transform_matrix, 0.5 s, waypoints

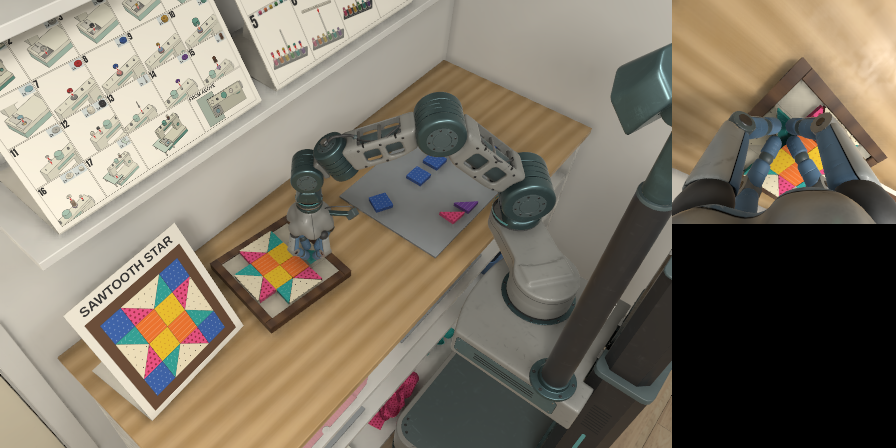R 544 198 67, 0 0 -100, 14 99 0, 18, tips 0 -18 157, 17 0 158, 0 19 158, -18 0 157. Base. Camera -102 852 1229, 43 -49 -76, -76 -65 -1
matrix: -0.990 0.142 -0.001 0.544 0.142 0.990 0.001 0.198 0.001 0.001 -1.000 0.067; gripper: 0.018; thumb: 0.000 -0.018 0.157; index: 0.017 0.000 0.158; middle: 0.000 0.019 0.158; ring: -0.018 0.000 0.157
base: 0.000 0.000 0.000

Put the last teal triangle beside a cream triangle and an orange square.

matrix: -0.991 0.133 -0.001 0.546 0.133 0.991 0.001 0.199 0.001 0.001 -1.000 0.053; gripper: 0.003; thumb: 0.000 -0.014 0.156; index: 0.010 0.000 0.155; middle: 0.000 0.013 0.155; ring: -0.013 0.000 0.155
